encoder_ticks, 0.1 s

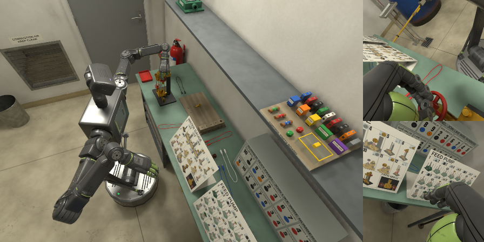R joints 31 95 13 137 -80 92 -132, 302 -314 1206, 0 0 -100, 100 1 0, 96, tips 15 -12 123, 21 106 124, 4 106 125, -13 107 122, -28 104 102. L joints 75 96 -61 89 130 -106 -88, 286 485 1118, 0 0 -100, 3 100 0, 8, tips 16 -34 124, 23 -56 125, 6 -58 125, -10 -43 56, -22 -42 51. Torso joints 469. Base. Camera 469 -683 2114, 0 60 -80, 100 6 4
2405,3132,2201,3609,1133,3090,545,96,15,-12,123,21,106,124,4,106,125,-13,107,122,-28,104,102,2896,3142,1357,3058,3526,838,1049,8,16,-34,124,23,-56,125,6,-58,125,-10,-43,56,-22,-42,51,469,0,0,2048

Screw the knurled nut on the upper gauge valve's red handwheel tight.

2402,3136,2202,3609,1133,3086,544,96,15,-12,123,21,106,124,4,106,125,-13,107,122,-28,104,102,2896,3137,1358,3056,3523,838,1050,0,16,-38,122,23,-54,124,6,-57,124,-10,-43,55,-21,-42,51,469,0,0,2048
